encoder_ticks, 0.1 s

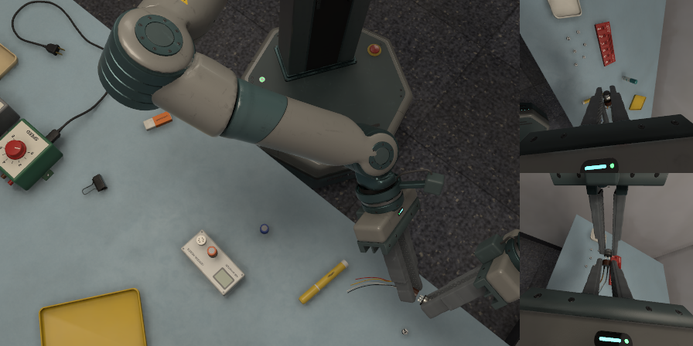R joints -61 142 51 116 -139 49 59, 738 -183 211, 77 13 -63, 50 -73 46, 19. L joints 74 -4 -40 58 -116 86 74, 773 -156 216, 14 -61 -78, 42 -68 60, 17. Torso joints 661. Camera 772 -440 1122, -31 8 -95, 28 96 -1
1348,3666,2624,3372,467,2606,2715,19,2885,2001,1597,2705,731,3027,2890,17,661

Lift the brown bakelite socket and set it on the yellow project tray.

1349,3666,2624,3372,467,2606,2715,0,2881,2000,1594,2714,729,3027,2897,0,661
